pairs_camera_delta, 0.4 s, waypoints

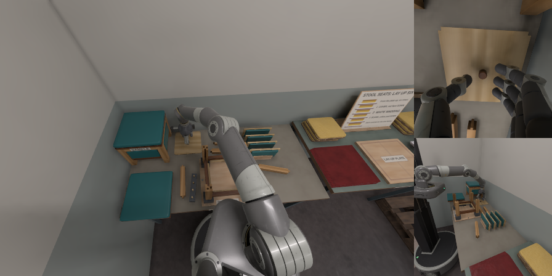R -150 4 1107, 0 58 81, -8 -81 58, 46, tips 0 -36 176, 30 33 178, 0 33 178, -30 33 178. Base. Head 19 55. Camera 962, 0 -58 -82

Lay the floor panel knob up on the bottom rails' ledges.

position x=-1 y=+16 z=+21 rotation rx=+0.3 ry=-0.1 rz=+0.0 grip=-14 thumb thumb_x=+0 thumb_y=+8 thumb_z=+0 index index_x=+0 index_y=-8 index_z=+0 middle middle_x=+0 middle_y=-8 middle_z=+0 ring ring_x=+0 ring_y=-8 ring_z=+0 | base forward=+0 left=+0 turn_left=+0.0
